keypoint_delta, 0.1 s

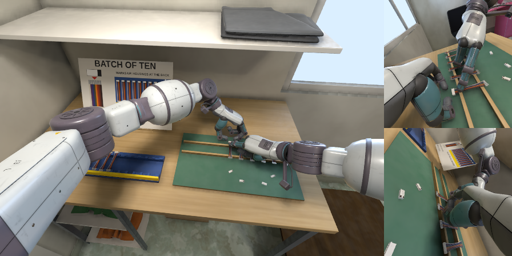R 237 614 461, 4 89 45, -79 -24 56, 0, tips 44 96 117, 38 137 149, 7 50 81. L 170 621 535, 5 96 -27, -100 5 1, 9, tips 24 -37 133, 26 -79 135, 9 -54 92. Base. Head 0 46. Camera 632, 0 71 70, 100 0 0

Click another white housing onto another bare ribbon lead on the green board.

R497516505514502491514504491t500500500i504481505m500500500 L505506505488493479497493474t500500500i500500500m500500500 B500500500
